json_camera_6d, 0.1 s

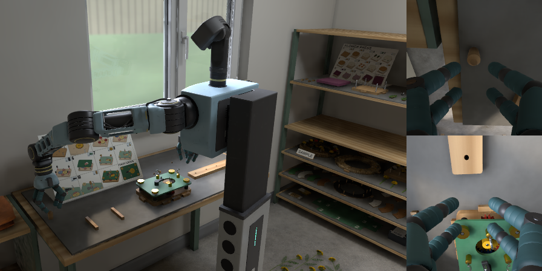R -76 108 1718, -5 94 34, 65 29 -71, 34, tips 19 -26 131, 19 25 131, -19 25 131, -19 -25 131. L -584 271 1379, 8 97 22, 72 -21 66, 31, tips 19 24 131, 19 -23 131, -19 -24 131, -19 24 131. Base. Camera 820, 4 -94 -34
{"right": {"position": [-0.076, 0.108, 1.718], "rotation": [0.761, -0.189, 0.620, 0.647, 0.288, -0.706], "gripper": 0.034, "thumb": [0.019, -0.026, 0.131], "index": [0.019, 0.025, 0.131], "middle": [-0.019, 0.025, 0.131], "ring": [-0.019, -0.025, 0.131]}, "left": {"position": [-0.584, 0.271, 1.379], "rotation": [-0.692, -0.105, 0.714, 0.717, -0.214, 0.663], "gripper": 0.031, "thumb": [0.019, 0.024, 0.131], "index": [0.019, -0.023, 0.131], "middle": [-0.019, -0.024, 0.131], "ring": [-0.019, 0.024, 0.131]}, "base": [0.000, 0.000, 0.000]}

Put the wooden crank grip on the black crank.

{"right": {"position": [-0.071, 0.110, 1.726], "rotation": [0.762, -0.193, 0.619, 0.647, 0.288, -0.706], "gripper": 0.034, "thumb": [0.019, -0.025, 0.131], "index": [0.019, 0.025, 0.131], "middle": [-0.019, 0.025, 0.132], "ring": [-0.019, -0.025, 0.131]}, "left": {"position": [-0.585, 0.272, 1.379], "rotation": [-0.691, -0.106, 0.715, 0.719, -0.212, 0.662], "gripper": 0.031, "thumb": [0.019, 0.023, 0.131], "index": [0.019, -0.024, 0.131], "middle": [-0.019, -0.024, 0.131], "ring": [-0.019, 0.024, 0.131]}, "base": [0.000, 0.000, 0.000]}
